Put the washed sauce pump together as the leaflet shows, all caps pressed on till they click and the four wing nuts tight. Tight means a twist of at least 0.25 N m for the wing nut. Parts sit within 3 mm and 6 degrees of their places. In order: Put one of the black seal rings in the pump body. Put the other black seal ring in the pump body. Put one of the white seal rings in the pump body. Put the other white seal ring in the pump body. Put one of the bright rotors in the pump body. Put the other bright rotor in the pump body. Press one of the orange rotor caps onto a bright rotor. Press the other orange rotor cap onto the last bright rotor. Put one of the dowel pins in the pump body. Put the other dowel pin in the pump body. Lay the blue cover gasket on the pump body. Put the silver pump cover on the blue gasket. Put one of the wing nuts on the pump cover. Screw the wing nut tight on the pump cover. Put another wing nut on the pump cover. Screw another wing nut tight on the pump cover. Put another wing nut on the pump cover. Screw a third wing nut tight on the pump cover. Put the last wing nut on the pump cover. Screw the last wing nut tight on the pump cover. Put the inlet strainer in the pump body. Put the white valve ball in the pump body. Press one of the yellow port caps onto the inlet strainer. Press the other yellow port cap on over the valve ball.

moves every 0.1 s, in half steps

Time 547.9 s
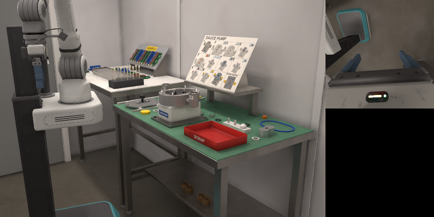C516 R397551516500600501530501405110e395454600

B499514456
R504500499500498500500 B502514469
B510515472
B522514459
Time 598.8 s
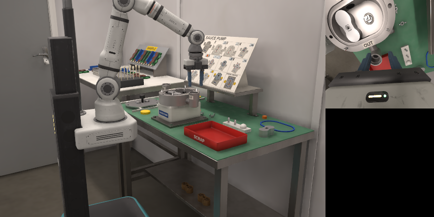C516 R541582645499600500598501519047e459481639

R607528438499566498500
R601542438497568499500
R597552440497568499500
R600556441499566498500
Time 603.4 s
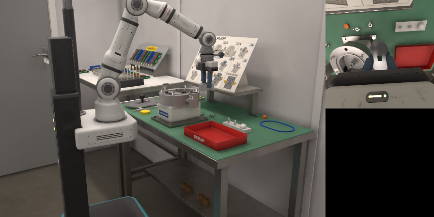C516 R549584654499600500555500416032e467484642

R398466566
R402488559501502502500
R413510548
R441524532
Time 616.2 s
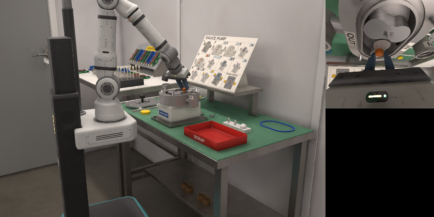C516 R526590670535582546421499562023e439477637

hold
R500508500
R500502500
R500500500
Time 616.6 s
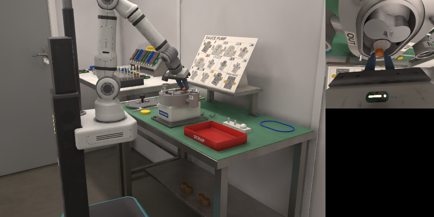C516 R526590670535582545421499562023e439478637

hold
hold
R500500500500500500510
hold
hold
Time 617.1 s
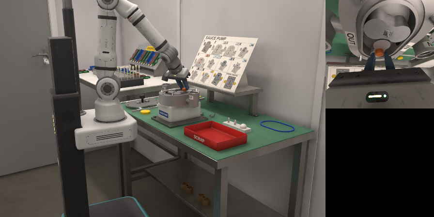C516 R526590670535582545421499562029e439478637

hold
hold
hold
R503480501500494500505
R505458502500484500500
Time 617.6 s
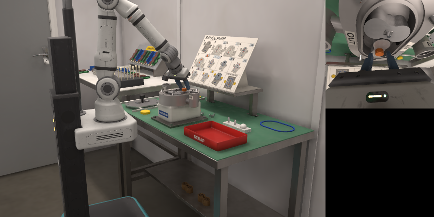C516 R526589670534582546420499561038e438478637

R509438507500458500500
R515430512503432501500
R514432516503416501500
R508436523503412501500
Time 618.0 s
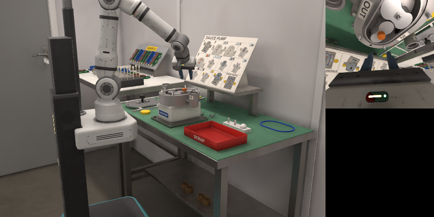C516 R529575672512581557402499522038e443478637

R499444532503410501500
R493456541503408501500
R486474545503408501500
R479488548503408501500
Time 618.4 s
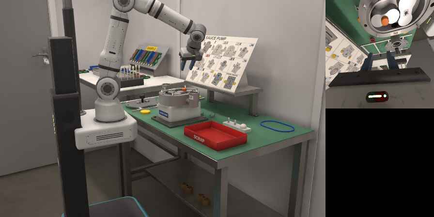C516 R528566680474581553409499458038e458481640

R478504546503408501500
R480518539503408503500
R482528532501410504500
R483534525501410504500
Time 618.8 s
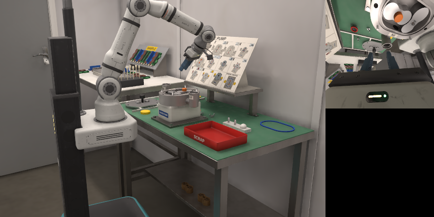C516 R523569688445579526456499410038e473487648

R484538521501410502500
R489540517501410502500
R492540513501410502500
R496542512501410502500
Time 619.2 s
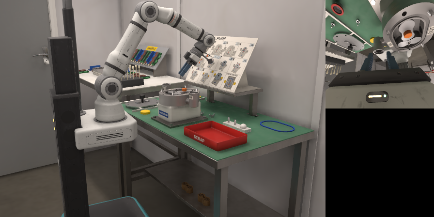C516 R521577692439578487520500402038e480493661

R500544511501410502500
R501546510501410502500
R504546511500410500500
R507548513498410501500
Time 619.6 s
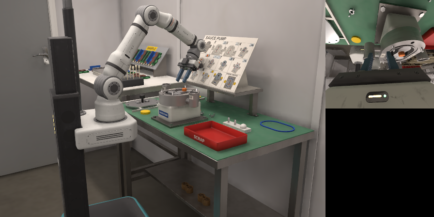C516 R521587694459578452576501435038e480497672

R508548512498410501500
R513550512500410500500
R516552515500410500500
R517554517499410498500
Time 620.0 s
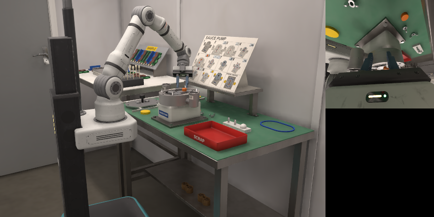C516 R524597697496577436600502496038e474497680

R521560518499410498500
R526562518499410498500
R536564517499410498500
R546566511502412499500
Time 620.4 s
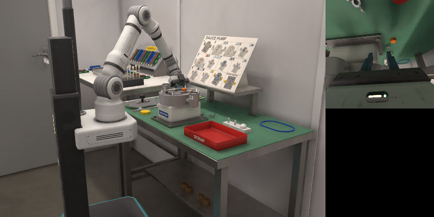C516 R530611700537576447581502558038e469496683

R561564497502428499500
R571558485502448499500
R563544481502472499500
R546528481
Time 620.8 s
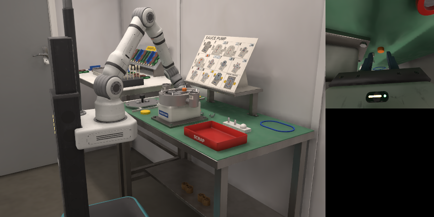C516 R543623699554577466552502586038e476499682

R525512487
hold
hold
hold
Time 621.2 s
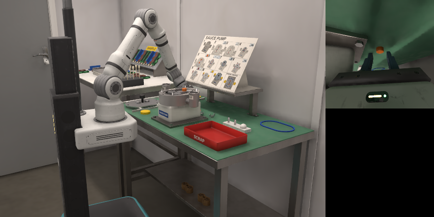C516 R546624697554577467551501586038e478500682

R509510495
R516520492
R516522492
R516522492502500499477
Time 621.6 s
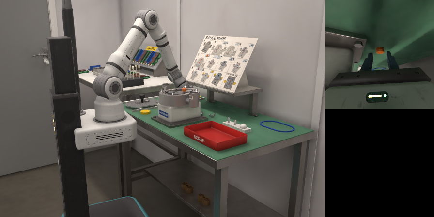C516 R547626696554577465552502585038e480502682

R514520493
hold
hold
hold
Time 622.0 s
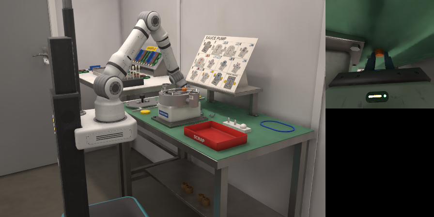C516 R549629695554577466552501585023e482503683

hold
R498496501
R495488504
R486480507
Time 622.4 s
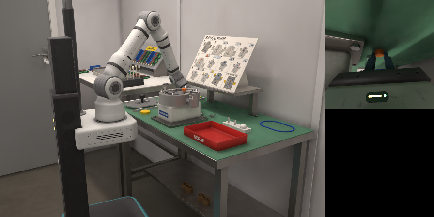C516 R548628696554577466552501585023e481503682

R462474520
R437472533
R413464542500502500500
R404456541501506502500
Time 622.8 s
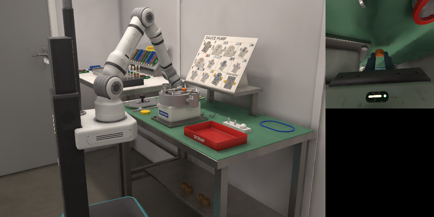C516 R536622702555577466552500585023e472498683

R412440527499518503500
R427424509498532501500
R448406485500546500500
R467396461501554502500
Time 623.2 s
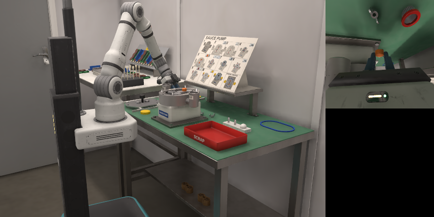C516 R521606704547576456569500573023e460491679

R485394440501560502500
R493400426498562501500
R492412412498558501500
R489428398498552501500
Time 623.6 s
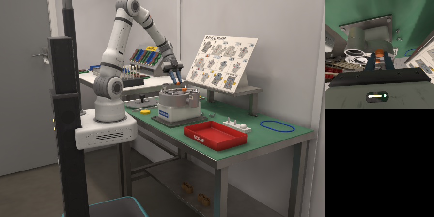C516 R518586690524577441592501539023e456485666

R483452387498536501500
R480476384498522501500
R477504389
R479524401
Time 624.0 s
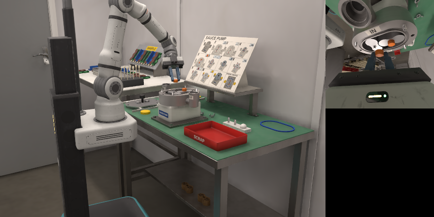C516 R514580667513577437598501521023e450480653

R487536434498502501500
R495536468
R499524490
hold
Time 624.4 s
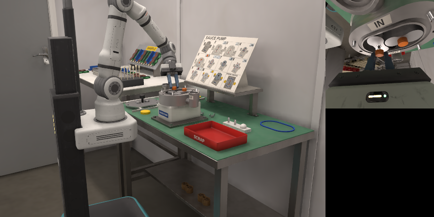C516 R512587658512576436598502520023e450480651

hold
hold
hold
R502502499
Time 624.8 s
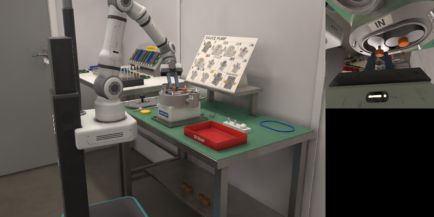C516 R512587658512576437598502520023e450480651

R500508500502500499500
R500512500
R500514500
R500516500
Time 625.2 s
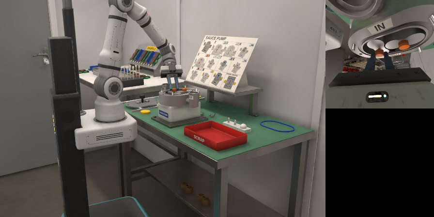C516 R512589658512577437598501520023e451480652

R499516498
R499512498
R499510498
R497508499
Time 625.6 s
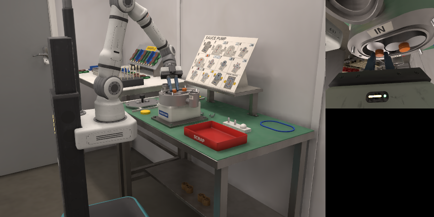C516 R512590658513577437598501520023e452481653

R497502499
R497496499
R497494499
hold
hold
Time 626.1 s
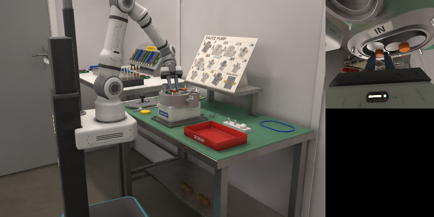C516 R512590658512577437598501520023e452481652

R500500500500500500500
hold
hold
hold
R499500498500500500510
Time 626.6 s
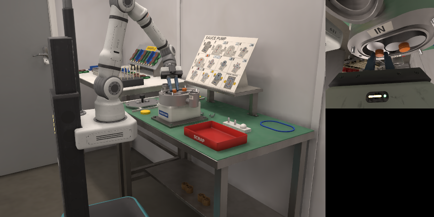C516 R512590658512577437598501520023e452481652

hold
hold
R500498500
hold
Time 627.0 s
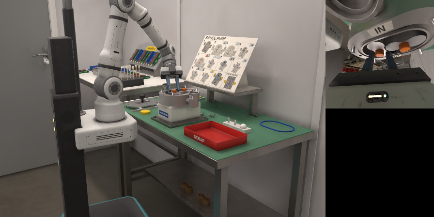C516 R512590658512577437598501520033e452481652

hold
hold
R502482499500500500491
R508468499500502500500
R532470495504504501500
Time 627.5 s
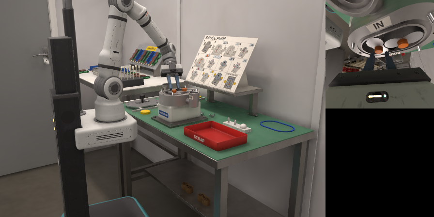C516 R513587658512577437598501520024e451480651

R563482492510508503500
R593494488516514503500
R610502480522518503500
R614512470526520501500
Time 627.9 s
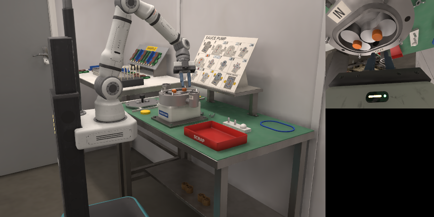C516 R530585655505584446599501511024e460482651

R611520460530522500500
R606528451533524499500
R602536446535524498500
R597548446533524497500
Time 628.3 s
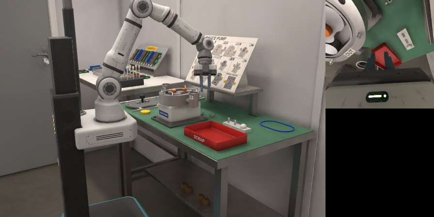C516 R552591646496594467600501493024e476488647

R594558447532524495500
R591566451531524493500
R588572454529522492500
R583576460525518493500
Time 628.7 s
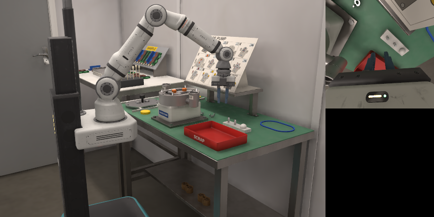C516 R572604635496599489597501476024e494498639

R574574463519514493500
R554560472513510495500
R534544483507506495500
R515524495503502497500
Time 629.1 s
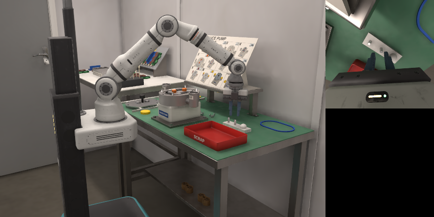C516 R584617629499600500595501469024e505509633

R504508499
hold
hold
R501518502
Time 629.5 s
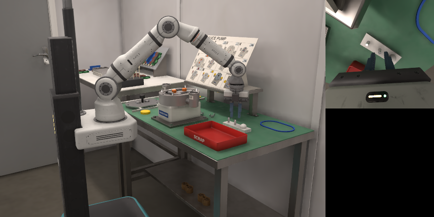C516 R584618629499600500595501469024e506509633

R501536502
R500538500
R500526500500500500476
R498512501
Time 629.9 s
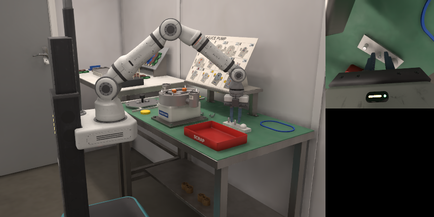C516 R585624629499600500595501469020e508512633

hold
hold
hold
hold
R500496500
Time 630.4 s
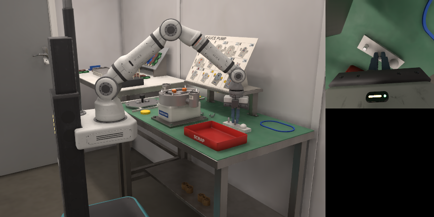C516 R584625629499600500595501469009e509512633

R500478500
R498456501
R487428511
R473410527
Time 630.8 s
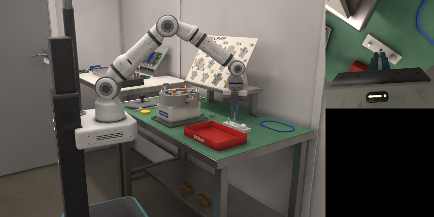C516 R583614631499600500595501469009e505508633

R452408549
R434416566
R425424576
R422428579
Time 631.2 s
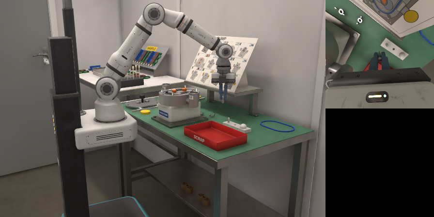C516 R569597645500600500595500469009e489495639

R417436583
R417444587
R413452589
R415458588
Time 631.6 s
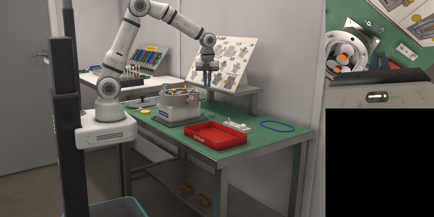C516 R551585663500600500595500469009e472486644

R422472585
R435492579
R456514556
R479528531
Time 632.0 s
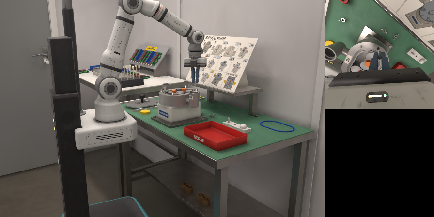C516 R540585676500600499595500469009e462483648

R494522513
hold
hold
hold
hold
